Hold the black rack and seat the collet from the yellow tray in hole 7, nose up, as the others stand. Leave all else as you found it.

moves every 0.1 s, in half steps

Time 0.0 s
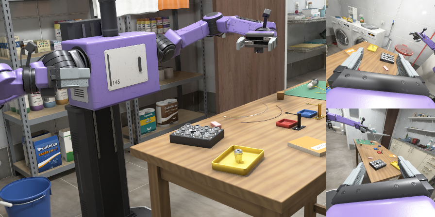C516 R447550507597507524525462411094e344575555 L573545574458511410409495541094e557532698

hold
Re506512498
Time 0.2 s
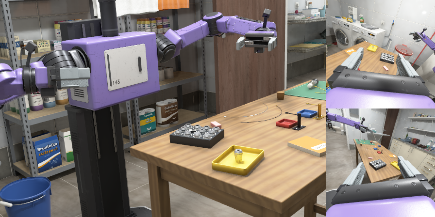C516 R447550507597507524525462411094e344575555 L573545574458511410409495541094e557532698

Re514534496
Re523550493
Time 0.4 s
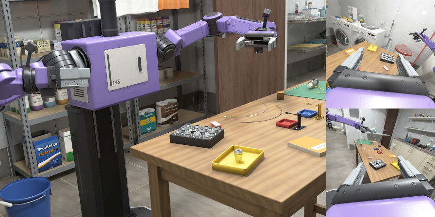C516 R447550507597507524525462411094e345577555 L573545574458511410409495541094e557532698

Re530558489
Re534560488
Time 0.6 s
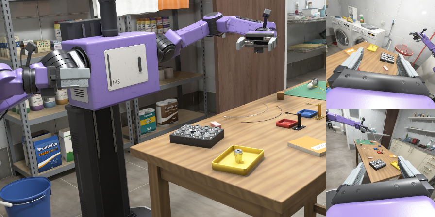C516 R447550507597507524525462411094e347582554 L573545574458511410409495541094e557532698

R500500500500500500460e538560488 L500500500500500500460
R513504495502504504460e532542482 L491506495502500499460
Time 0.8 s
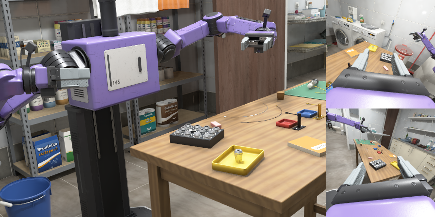C516 R447550507597507524525462411076e350587553 L573545574458511410409495541054e557532698

R536510487505508511460e518512475 L479514487505502496487
R566520476509514520485e503476460 L464526476510502493500
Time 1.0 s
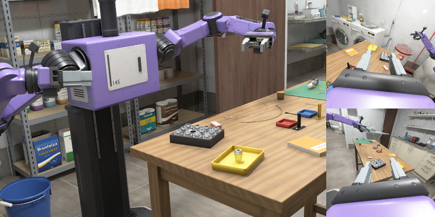C516 R450551506597510522524464410046e352589551 L571547573458513410409496542051e557532697

R591528468512520529500e495446441 L451536466516504491500
R607534461512526534500e494424429 L440544460519504488500
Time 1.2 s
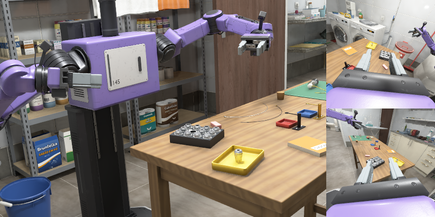C516 R458553503597517517522470407045e352586547 L567550570458518411410496543051e557530696

R613536459514528538500e503406414 L437548459521506487500
R615538458514530538500 L436548457521504487500
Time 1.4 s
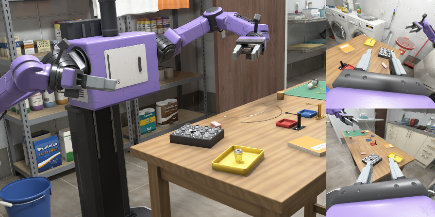C516 R467556500596527511518475405045e352578540 L562553566457525413410497544051e558527693

R613538459514530538500 L437548459521506487500
R616538460513530536500 L437548459521504487500
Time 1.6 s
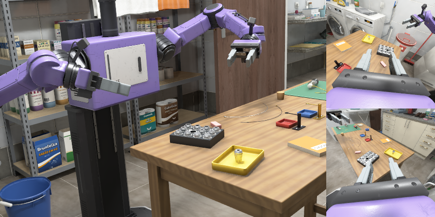C516 R476559496593537504512481403045e354569532 L557557563457531416411498545051e558523689

R614538461513528536500 L435548460521506487500
R600532469511524530500 L444540465517504489500
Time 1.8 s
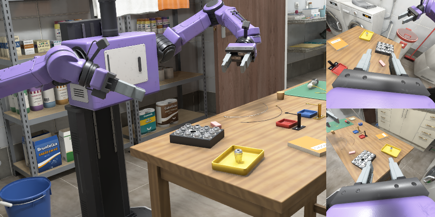C516 R486563493589547499507486401045e359558524 L551561560457538418411498546051e558519685

R573524478509518522500 L459530476512502493500
R557516496506510515500e551430466 L474520485507502495500
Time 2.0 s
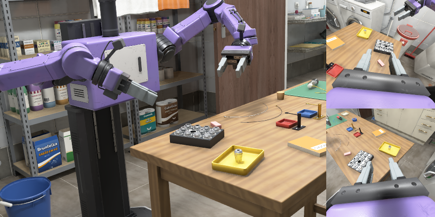C516 R492565491585552496503489401045e365550518 L548564557457542420412499547051e557517681

R537512495505508511500e537390489 L481512491505502496500
R528508488502510510500e532380499 L483510490505502496500
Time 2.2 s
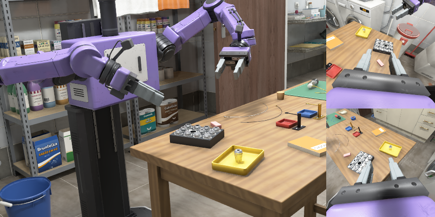C516 R496566493584554497503490401045e368545516 L547565557457543421412499547051e557515679

R518510475502512510500e534382508 L485512489506500498500
R515506468502514510500e534402508 L485512489506500498500
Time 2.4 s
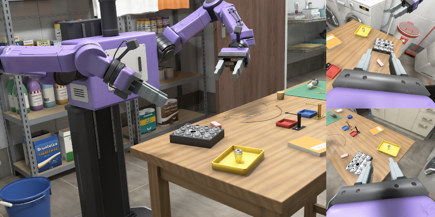C516 R497566490582557494499491400045e371534517 L546566556457545421412499547051e557514678

R524512479503512512500 L480514489506502498500
R552520478506514519500e591398499 L468522481510502493500
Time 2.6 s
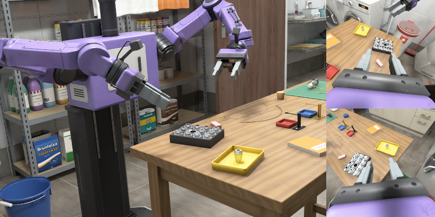C516 R499567488580560492496492400045e374528517 L544567555457546422412499548051e557514676

R579528471510520528500e644368507 L455532471513504490500
R603534465512524534500e689364516 L446542464517504489500
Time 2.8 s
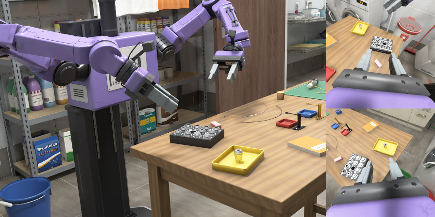C516 R505570486574567490491494401045e383518517 L540570552458551425413500549051e556511672

R611538464514528538500e710388529 L444546461519504488500
R613538463514528538500e716424539 L442544461519504490500
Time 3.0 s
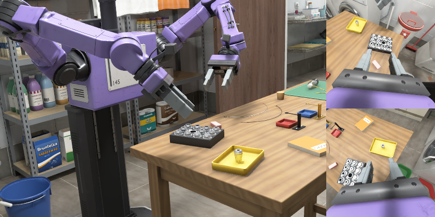C516 R515573482565575487484497401045e400507518 L535574549459556428413500550051e555508666

R609538465515528535500e718458549 L441542464519504488500
R607538466515528535500e716492559 L442540466517504489500
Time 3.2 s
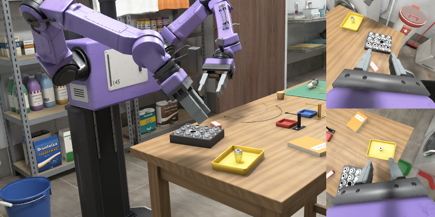C516 R523576479556582486476499403045e418503522 L530577546460561432414500551051e552505659

R603538467512528534500e713524567 L445540467517504489500
R591532475511524530500e691548567 L453534470514504492500
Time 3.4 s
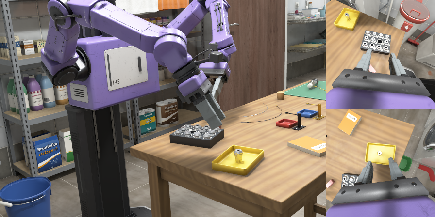C516 R531579476546588485468500405045e435504527 L526581543461566436414500552051e549503653

R577524483507518523500e657560564 L463528474512502493500
R551512492e604548545 L477516486
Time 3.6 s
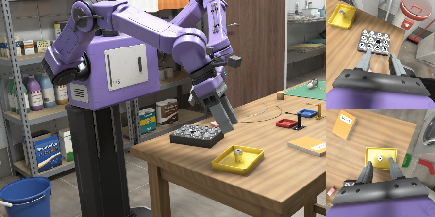C516 R538582475539591485464500407045e450508532 L523583541462569438415499552051e546502647

R528504499502504506500
L496500500
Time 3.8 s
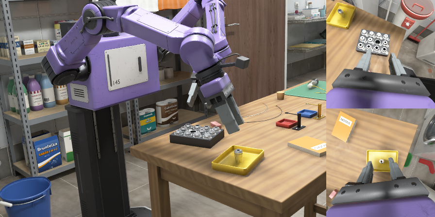C516 R540582475538591485463500407045e456512535 L522583540462569439415500552051e545501645

hold
hold
hold
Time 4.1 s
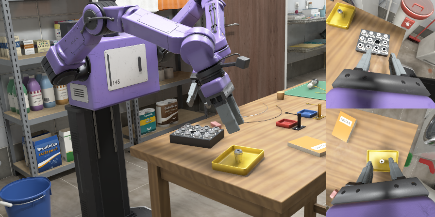C516 R540582475538591485463500407045e456512535 L522583540462569439415500552051e545501645

hold
R504514498 L495516493500502500500
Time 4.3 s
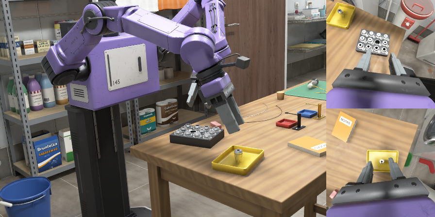C516 R540582475538591485463500407045e456512535 L522583540462569439415500552051e545501645

R507532497e517518504 L492532486
R511552495 L488554477
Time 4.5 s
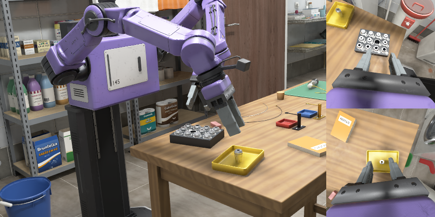C516 R540584474538591485463500407045e457513535 L521586539462569439415500553051e546502644

R512562493 L487564475
R509560496 L490564481
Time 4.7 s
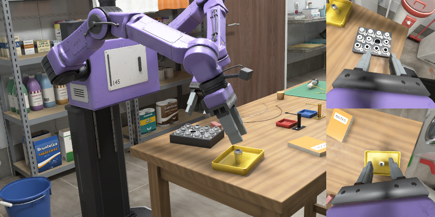C516 R542590474538591485463500407045e459516535 L520592537462569439415500553051e547505640

R506552498 L493556488
R502540499 L496544495
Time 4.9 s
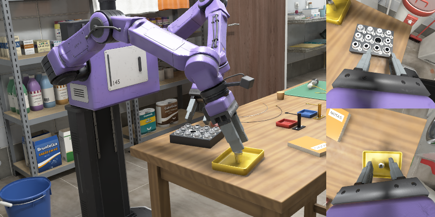C516 R542594474538591485463500407045e460518535 L520596536462569439415500553051e548508637

R500528500 L497532499
R500516500498500501500
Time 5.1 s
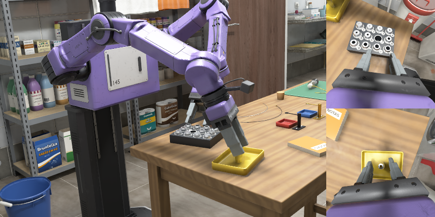C516 R542596474538591485463500407045e461520534 L520599536462569439415500553051e550510636

hold
L498508501502500499500
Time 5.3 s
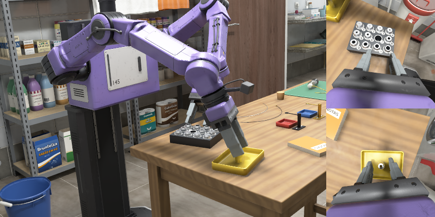C516 R542597474538591484463499407045e461520534 L520599536462569438415500553051e550511636

hold
hold
hold
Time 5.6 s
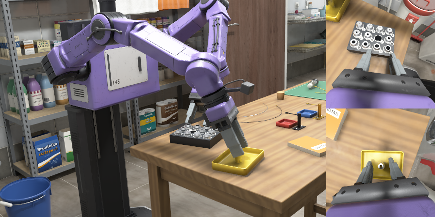C516 R542597474537591484463499407045e461520534 L520599536462569439415500553051e550511636

R500500500500500500469
hold
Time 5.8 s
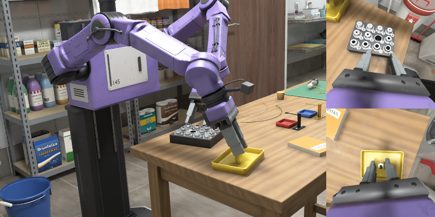C516 R542597474537591484463499407020e461520534 L520599536462569439415500553051e550511636

hold
hold
R502492499
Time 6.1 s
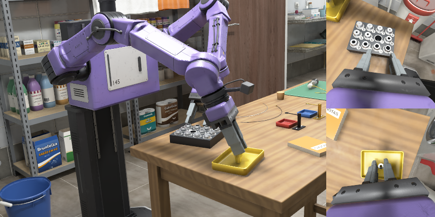C516 R542597474537591484463499407020e461520534 L520599536462569438415500553051e550511636

R502476499500500500492
R498450505500498500500
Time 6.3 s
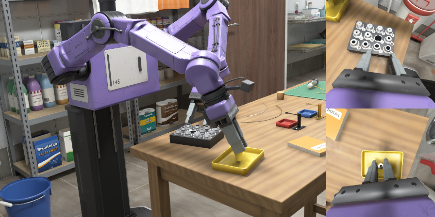C516 R542595474537591484463499407019e461519535 L520599536462569438415500553051e550511636

R491426515500494500500
R481422538502486499500
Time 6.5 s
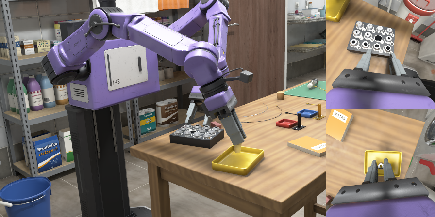C516 R541588475538591485464499407019e460516536 L520599536462569438415500553051e550511636

R467438566502476499500
R454464591502466499500
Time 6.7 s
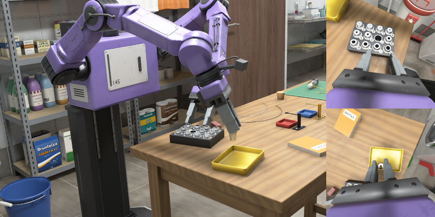C516 R539583481539591487471499404019e457510538 L520599536462569438415500553051e550511636

R447484607501462502500
R443496613501460502500
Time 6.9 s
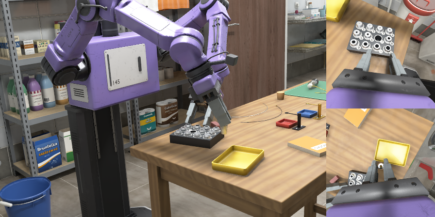C516 R534582490541591491481499402019e451503541 L520599536462569439415500553051e550511636

R444500615501458502500
R443502613501458502500
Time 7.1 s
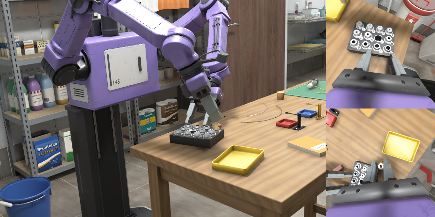C516 R530582499541591496493499400019e446497544 L520599536462569439415500553051e550511636

R443502613503458501500
R444506610503460501500e436462512
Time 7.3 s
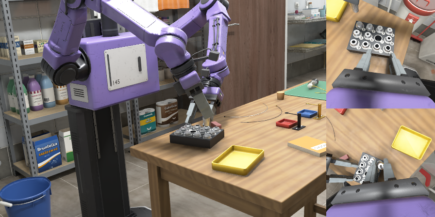C516 R525582508541591501504499400019e441493546 L520599536462569439415500553051e550511636

R446512608503462501500e438470509
R454522591501466502500e453480502
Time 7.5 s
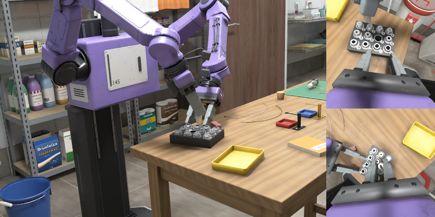C516 R521583517541591505515499401019e436490547 L520599536462569439415500553051e550511636

R468532563501476502500
R482534536
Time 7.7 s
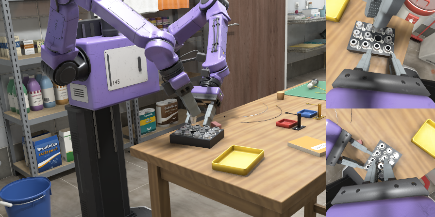C516 R518585522540591508521499402019e433488547 L520599536462569439415500553051e550511636

R493524514
hold
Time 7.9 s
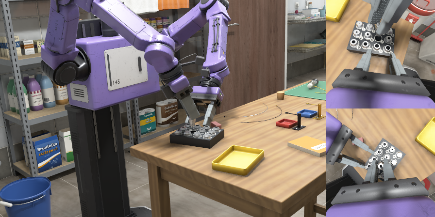C516 R517587523540591509522500403019e433489546 L520599536462569439415500553051e550511636

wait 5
R501502497
hold
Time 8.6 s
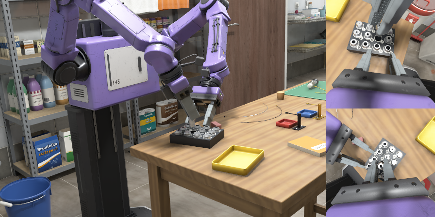C516 R517587523540591509522500403019e433489546 L520599536462569439415500553051e550511636

hold
hold
R500510500
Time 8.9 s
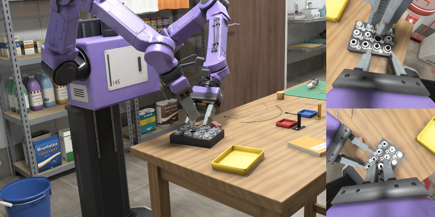C516 R517587523540591509522500403019e433489546 L520599536462569439415500553051e550511636

R500520500
R500532500
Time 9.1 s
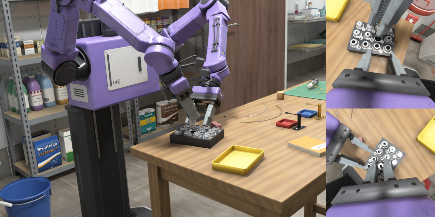C516 R517589523540591509522500403019e433489546 L520599536462569439415500553051e550511636

R499536498
R501536497
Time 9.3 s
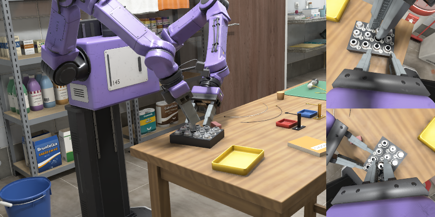C516 R517591523540591509522500403019e434490545 L520599536462569439415500553051e550511636

R499534498
R502526499
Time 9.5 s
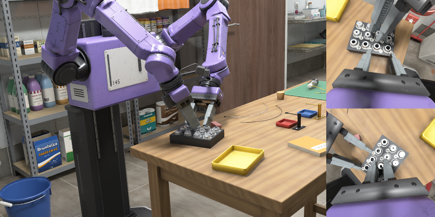C516 R517594523540591509522500403019e436491543 L520599536462569439415500553051e550511636

R500520500
hold
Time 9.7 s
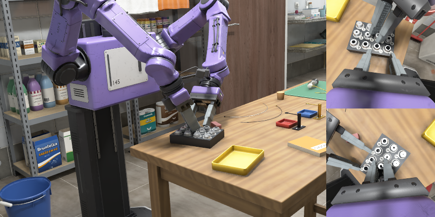C516 R517596523540591509522500403019e436492543 L520599536462569439415500553051e550511636

hold
hold
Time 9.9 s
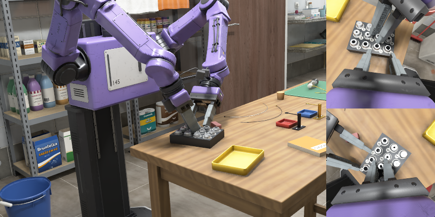C516 R517597523540591509523500403019e437492543 L520599536462569439415500553051e550511636

hold
R501500497500500500510
R501500497500500500505
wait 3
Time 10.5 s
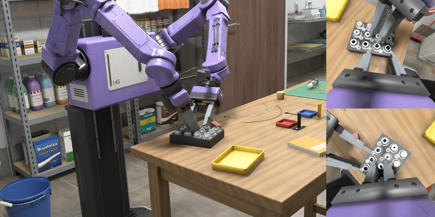C516 R517597523540591509523500403022e437492543 L520599536462569439415500553051e550511636

hold
R500496500
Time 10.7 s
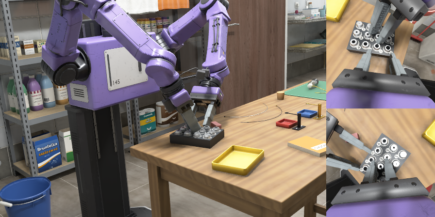C516 R518597523540591509522500403024e437492543 L520599536462569439415500553051e550511636

R500484500
R496462500 L500498500
